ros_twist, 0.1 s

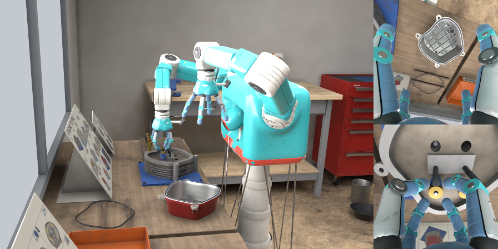R 408 -64 933, 0 1 -100, 70 71 1, 31, tips 0 -22 123, 23 0 123, 0 22 123, -22 0 123. L 299 240 1140, -1 1 -100, -90 43 1, 126, tips 0 73 123, 73 0 123, 0 -73 123, -73 0 123. Base. Camera 600 1528 1469, -18 -95 -26, -98 17 3

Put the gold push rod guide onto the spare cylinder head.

right_twist: {linear: {x: -0.008, y: -0.027, z: 0.106}, angular: {x: 0.00, y: 0.00, z: -0.49}}
right_gripper: {position: 0.031}
right_thumb: {thumb_x: 0.000, thumb_y: 0.000, thumb_z: 0.000}
right_index: {index_x: 0.000, index_y: 0.000, index_z: 0.000}
right_middle: {middle_x: 0.000, middle_y: 0.000, middle_z: 0.000}
right_ring: {ring_x: 0.000, ring_y: 0.000, ring_z: 0.000}
left_twist: {linear: {x: 0.000, y: 0.000, z: 0.000}, angular: {x: 0.00, y: 0.00, z: 0.00}}
left_gripper: {position: 0.126}
left_thumb: {thumb_x: 0.000, thumb_y: 0.000, thumb_z: 0.000}
left_index: {index_x: 0.000, index_y: 0.000, index_z: 0.000}
left_middle: {middle_x: 0.000, middle_y: 0.000, middle_z: 0.000}
left_ring: {ring_x: 0.000, ring_y: 0.000, ring_z: 0.000}
cmd_vel: {linear: {x: 0.000, y: 0.000}, angular: {z: 0.00}}
